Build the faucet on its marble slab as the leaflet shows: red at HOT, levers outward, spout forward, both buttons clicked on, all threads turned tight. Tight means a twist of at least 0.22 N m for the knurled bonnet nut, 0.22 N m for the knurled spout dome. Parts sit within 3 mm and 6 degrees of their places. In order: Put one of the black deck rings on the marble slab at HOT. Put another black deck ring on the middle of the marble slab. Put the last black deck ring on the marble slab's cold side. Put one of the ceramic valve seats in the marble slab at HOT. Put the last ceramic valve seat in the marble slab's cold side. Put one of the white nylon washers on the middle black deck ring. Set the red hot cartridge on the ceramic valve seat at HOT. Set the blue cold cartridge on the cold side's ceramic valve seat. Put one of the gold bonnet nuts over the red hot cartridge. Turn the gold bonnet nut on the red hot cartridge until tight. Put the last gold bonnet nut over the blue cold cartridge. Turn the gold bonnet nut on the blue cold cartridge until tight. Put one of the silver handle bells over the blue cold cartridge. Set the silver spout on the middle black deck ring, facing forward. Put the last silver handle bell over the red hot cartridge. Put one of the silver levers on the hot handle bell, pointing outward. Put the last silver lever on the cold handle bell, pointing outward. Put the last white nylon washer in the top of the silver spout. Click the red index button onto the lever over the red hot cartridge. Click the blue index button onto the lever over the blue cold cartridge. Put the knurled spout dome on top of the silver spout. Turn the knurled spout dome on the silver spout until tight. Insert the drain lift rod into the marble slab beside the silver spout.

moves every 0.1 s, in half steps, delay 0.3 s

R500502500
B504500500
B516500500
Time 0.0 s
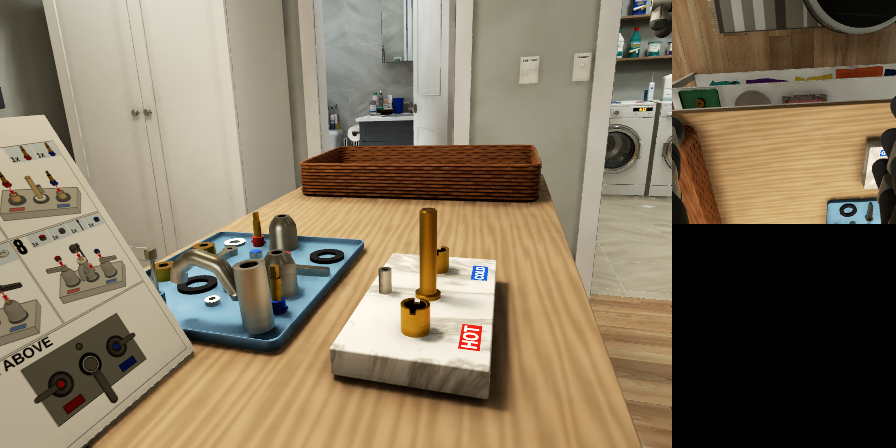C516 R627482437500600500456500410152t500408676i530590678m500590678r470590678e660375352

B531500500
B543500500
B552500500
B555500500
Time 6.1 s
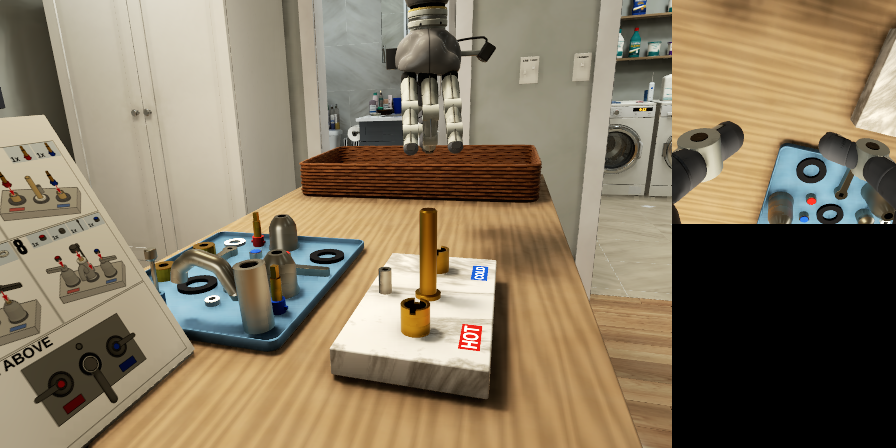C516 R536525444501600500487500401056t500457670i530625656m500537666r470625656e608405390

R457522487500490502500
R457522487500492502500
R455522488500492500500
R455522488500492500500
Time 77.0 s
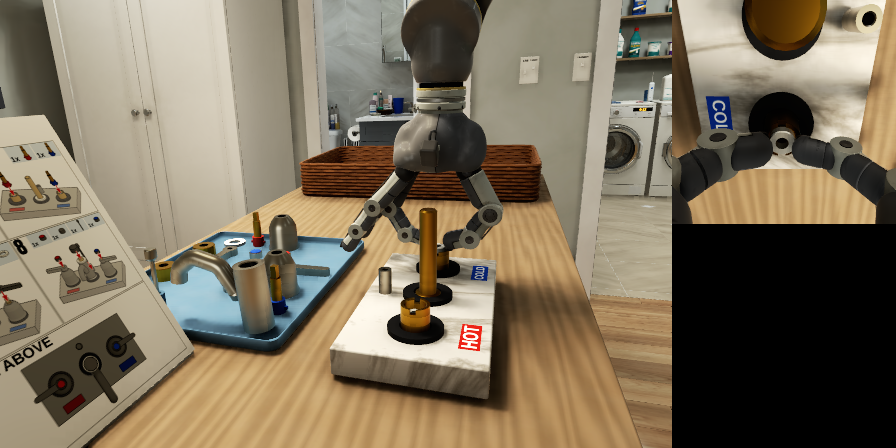C516 R532552398499600501407498538013t500480658i530613666m500516660r470613666e591402378

Rt500497500i500506496r500506496
Ri500508494r500508494
Ri500508494r500508494
R504494499i500505496r500504496
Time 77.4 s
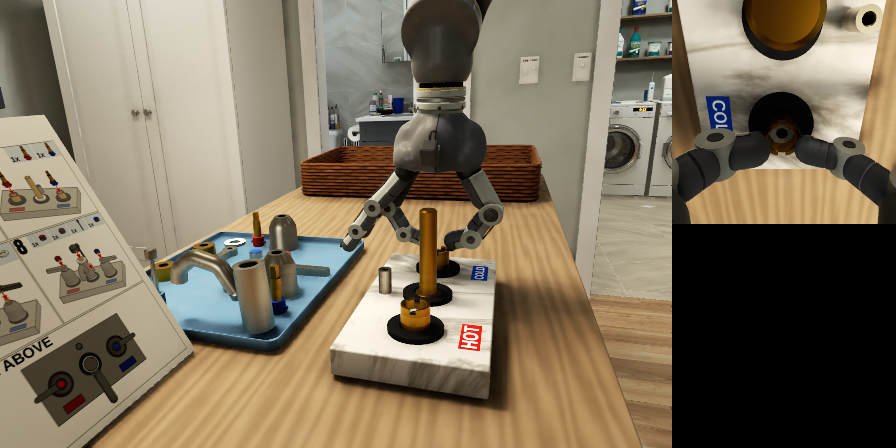C516 R532552398499600501407498538018t500477658i530614666m500519660r470613666e591402378

R504480497i500503497r500504496
R502476498
hold
hold
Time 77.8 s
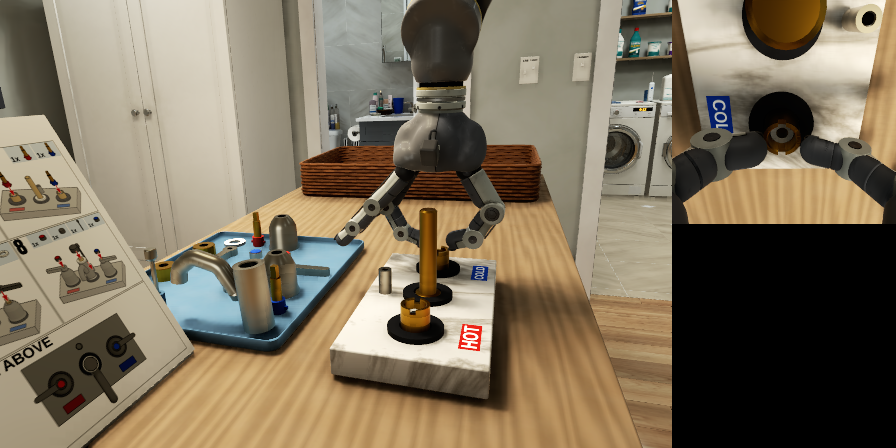C516 R532552399499600501407498538023t500476658i530622659m500522661r470622660e592402378

hold
R504500499t500501500
hold
hold
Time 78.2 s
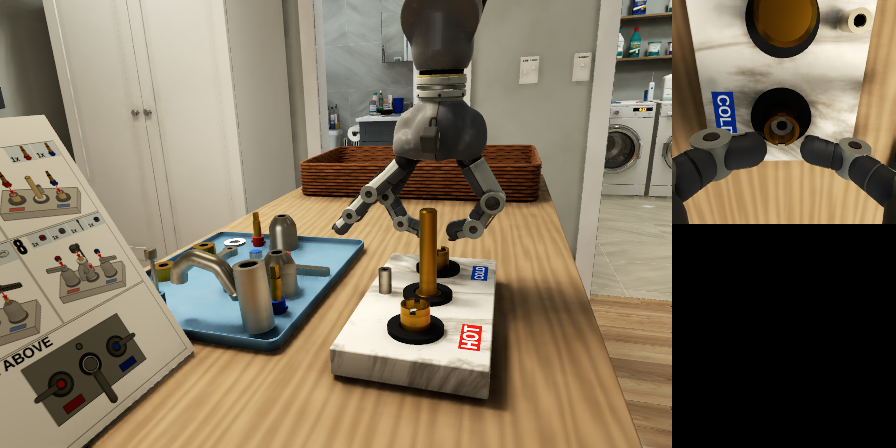C516 R531549398499600501407498538023t500475658i530624657m500522661r470624657e594401376

R504498499
hold
hold
hold
R476488504501490496500t500496500m500504499
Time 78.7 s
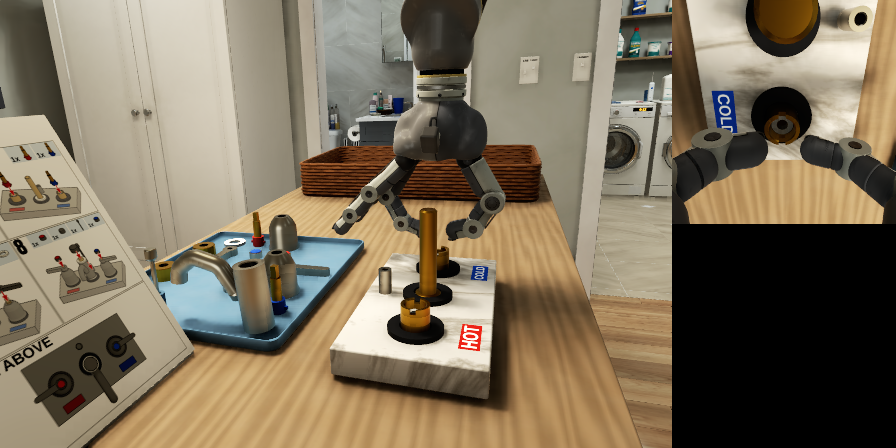C516 R532549399499600501407498538023t500476658i530624657m500522661r470624657e594400376

R447476511503480491500t500491500m500508499
R422472518504472489500m500508500
R406470521508466486500
R394466523509462484500
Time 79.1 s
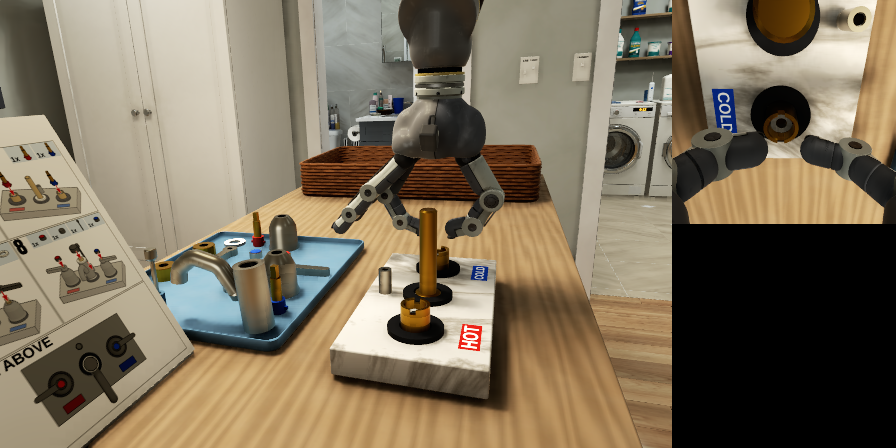C516 R530547399500600501406499535024t500476658i530624657m500523660r470624657e593401376

R384464524511460484500e399566536
R383464525513460483500
R384466524514460485500
R384468522516458487500
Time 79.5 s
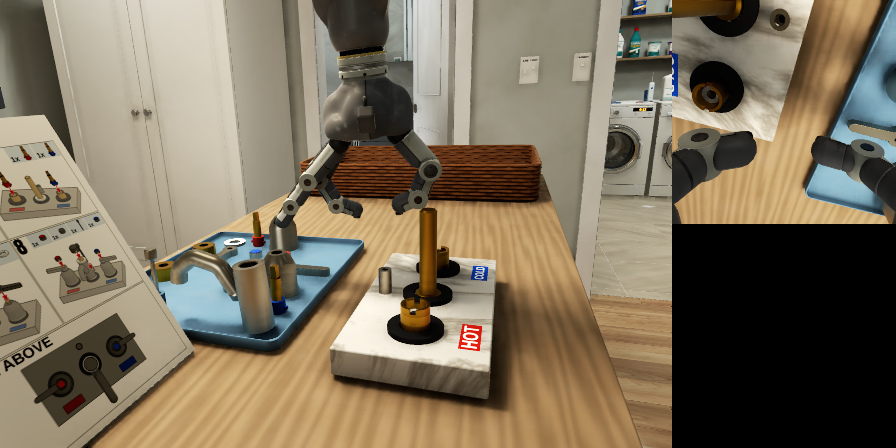C516 R506539405511599509401510506039t500468658i530624657m500530660r470624657e576410381

R383470525518458489500
R383478525519460491500
R384490524519460493500
R390514523519460495500
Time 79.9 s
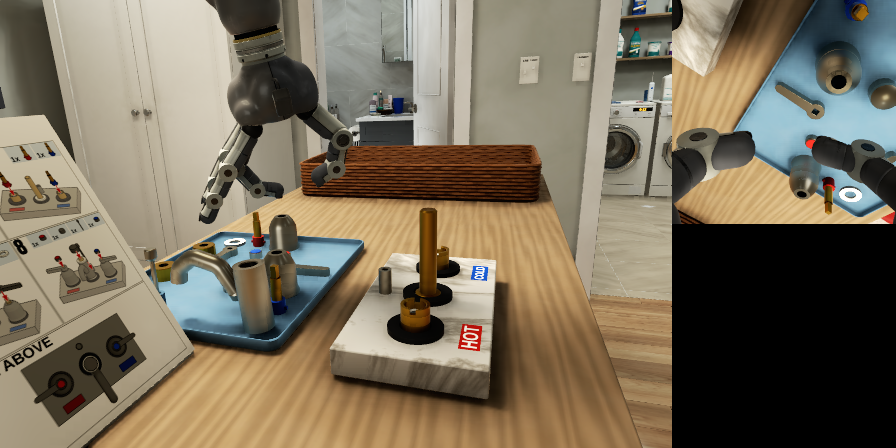C516 R479531411518596523405523477040t500467658i530624657m500530660r470624657e557423380

R406538521520464497500
R445564512514478500500
R484580503e459586507
R503572504e470574513
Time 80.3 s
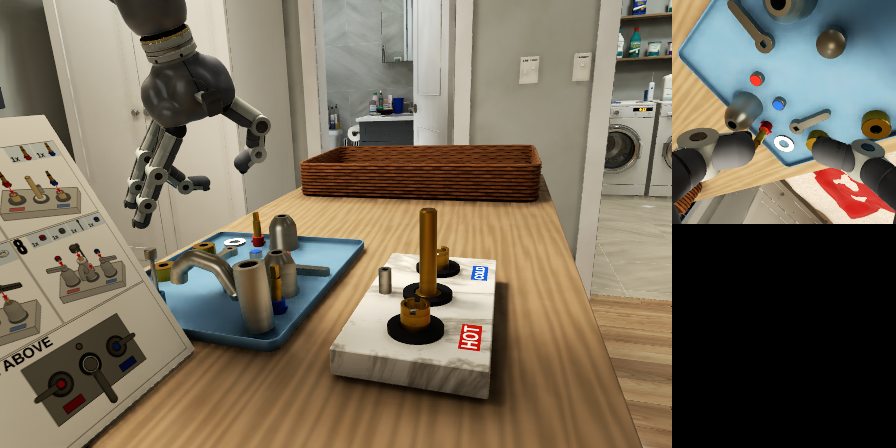C516 R456530416516591538416532456040t500467658i530624657m500530660r470624657e543436375

R507556503500498502500
R506530497
R506510497
hold
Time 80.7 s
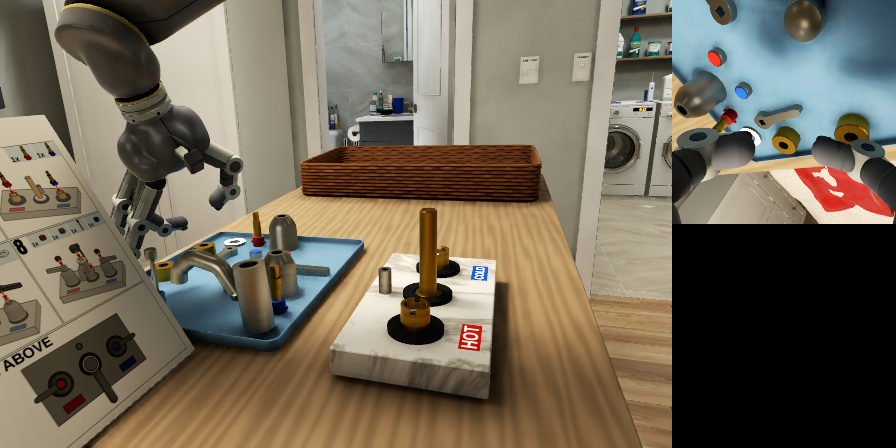C516 R448545419513589544421536451040t500467658i530624657m500530660r470624657e536449375

hold
R504514497
R504526497
R504526499
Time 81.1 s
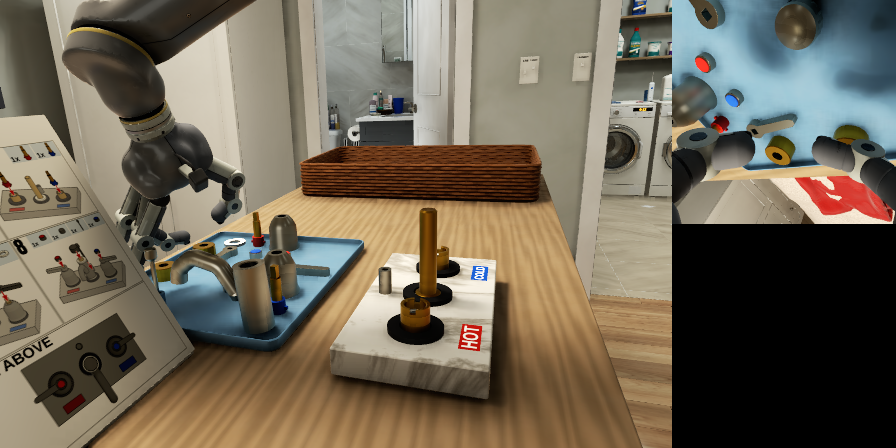C516 R448549418512589544421536450040t500467658i530624657m500530660r470624657e535450375

R506520501
R511510502
R514504508
R515500514
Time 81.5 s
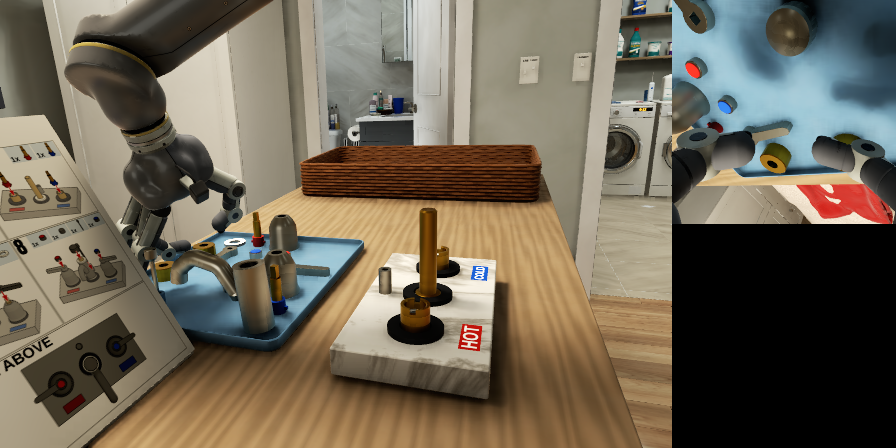C516 R448553418512589544421536450040t500467658i530624657m500530660r470624657e534452375

R517500517
R519500517
R519500517
R515500514
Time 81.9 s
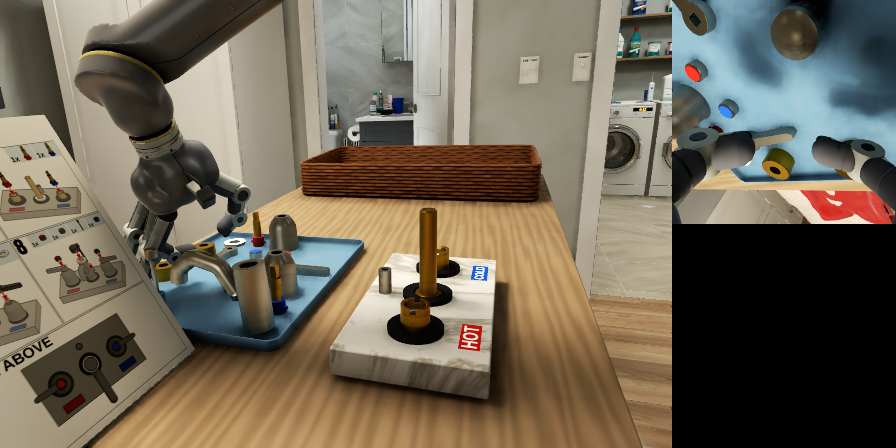C516 R450554420512589544421536450040t500467658i530624657m500530660r470624657e535452377

R512498510
R509494506
R507488503
R506480499
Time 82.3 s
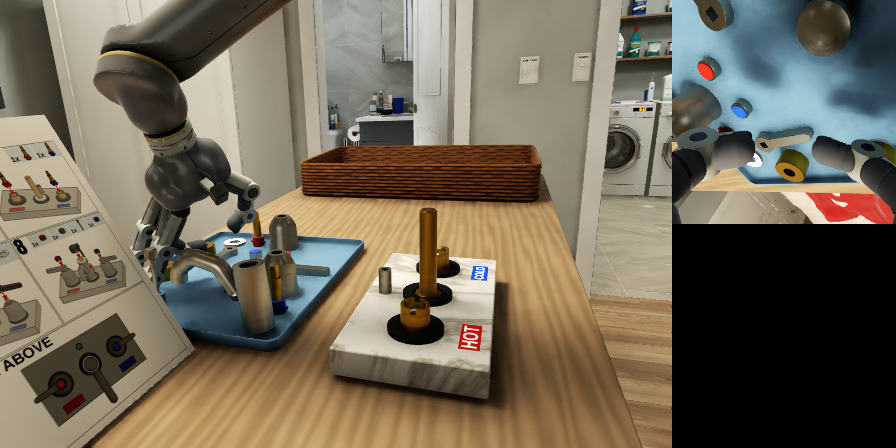C516 R452554424512589544421536450040t500467658i530624657m500530660r470624657e537450379

R506474497
R504482497
hold
hold
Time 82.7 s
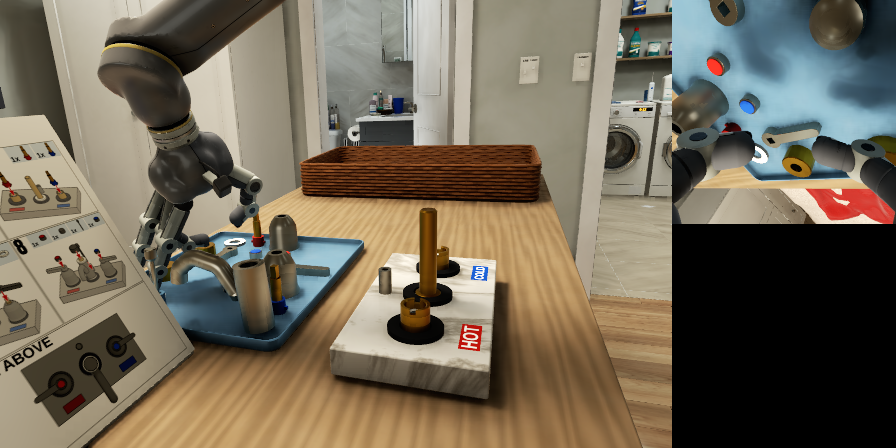C516 R453551425512589544421536450040t500467658i530624657m500530660r470624657e538448379

hold
R491496483490502504500
R473494464479506506500
R461496452471510507500
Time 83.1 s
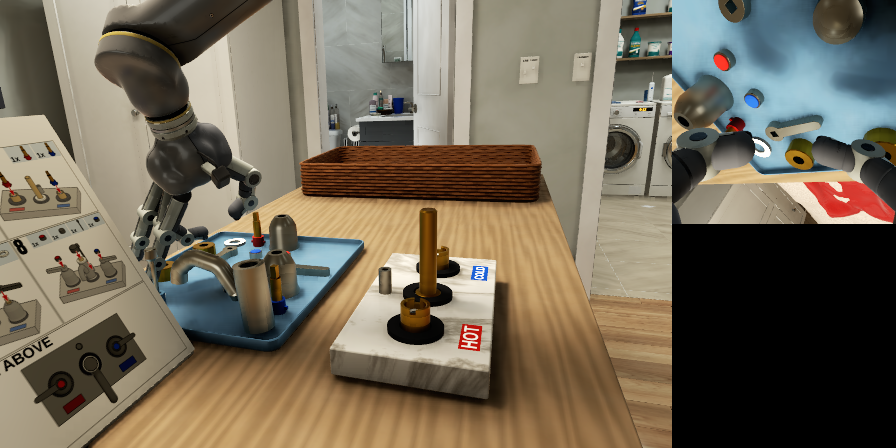C516 R453549425512589544421536450040t500467658i530624657m500530660r470624657e538447379

R453502441465512510500
R450510436462514515500
R454520435462514515500
R467538449470512513500
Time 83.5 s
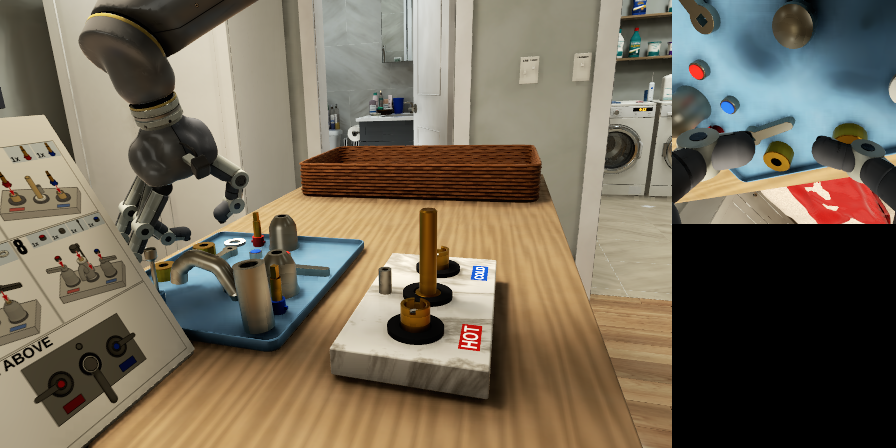C516 R447548418510595531418526449040t500467658i530624657m500530660r470624657e537451379

R482554465479510510500
R499554482
R508544490496502503500
R511522494
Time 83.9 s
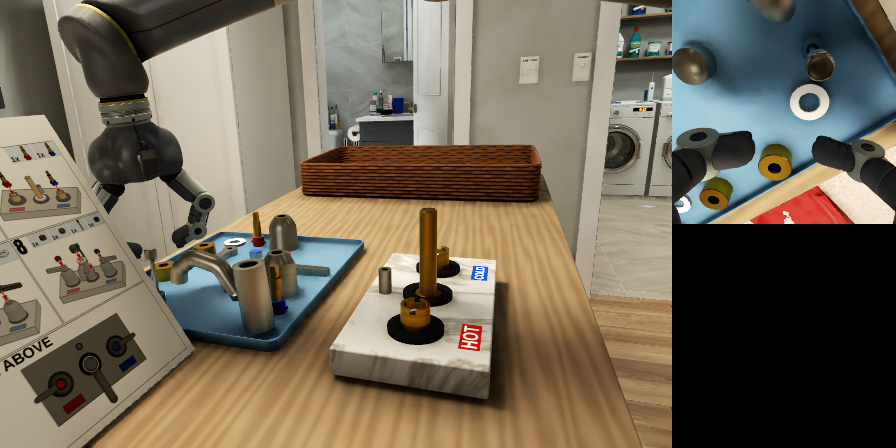C516 R434554404502600503411503455040t500467658i530624657m500530660r470624657e531468380

R513508496
hold
R515500495500500502500
hold
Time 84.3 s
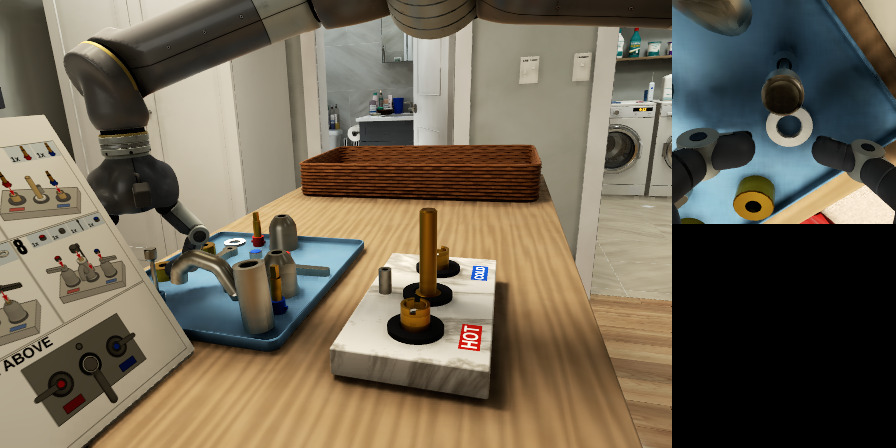C516 R432562402502600499410501456040t500467658i530624657m500530660r470624657e530472380

R516500497
R514502498500500502500
R511514494497500509500
R509524492496500513500
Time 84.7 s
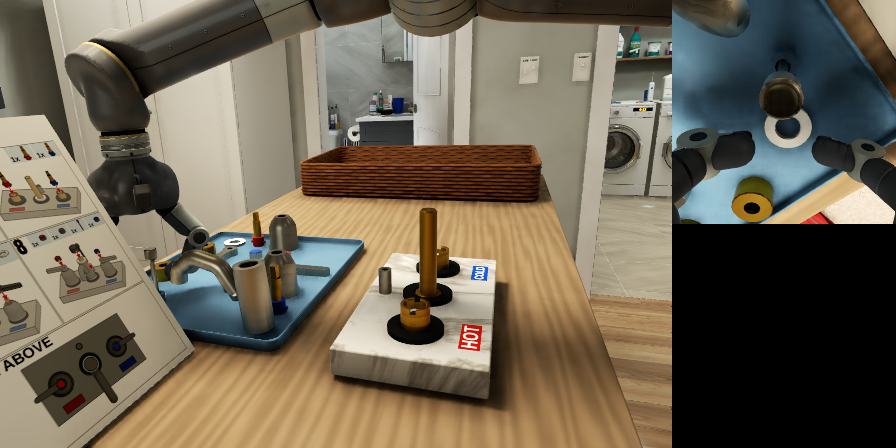C516 R432562402501600500410500456040t500467658i530624657m500530660r470624657e530471380

R509522494495500509500
R507518495
R507512495
hold
